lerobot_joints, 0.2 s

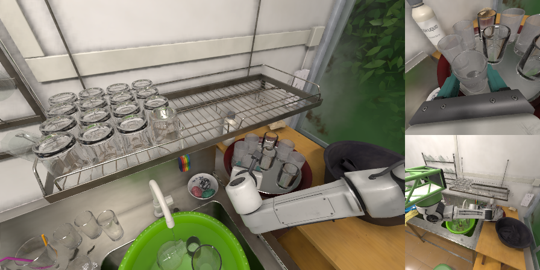R joints 48 77 -132 103 4 -84 -52, 915 -113 504, 71 -51 -48, -58 -82 0, 60. Torso joints 611. Base. Head -15 38. Camera 526 172 1015, 76 -21 -62, -26 -97 0
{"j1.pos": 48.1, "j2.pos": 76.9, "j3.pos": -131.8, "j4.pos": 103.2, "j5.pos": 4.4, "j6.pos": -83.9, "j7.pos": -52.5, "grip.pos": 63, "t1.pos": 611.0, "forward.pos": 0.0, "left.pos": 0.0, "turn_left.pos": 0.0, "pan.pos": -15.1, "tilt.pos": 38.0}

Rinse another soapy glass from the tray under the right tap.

{"j1.pos": 49.0, "j2.pos": 78.4, "j3.pos": -130.6, "j4.pos": 107.0, "j5.pos": 5.5, "j6.pos": -86.2, "j7.pos": -53.4, "grip.pos": 53, "t1.pos": 611.0, "forward.pos": 0.0, "left.pos": 0.1, "turn_left.pos": 0.0, "pan.pos": -15.1, "tilt.pos": 38.0}
